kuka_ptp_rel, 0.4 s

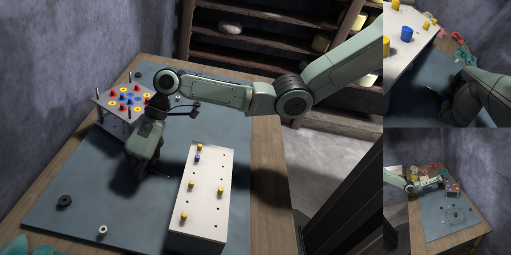R joints -7 33 62 34 -81 -68, 687 202 893, 0 0 -100, 27 96 0, 10, tips 22 36 129, 23 77 131, 8 52 90, -13 48 80. Torso joints 732. Base. Camera 547 664 1493, 5 -75 -66, -98 -17 12

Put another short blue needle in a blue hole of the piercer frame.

PTP_REL {A1 0.00, A2 0.09, A3 4.20, A4 -0.31, A5 -3.55, A6 2.43}
GRIP(9.8)
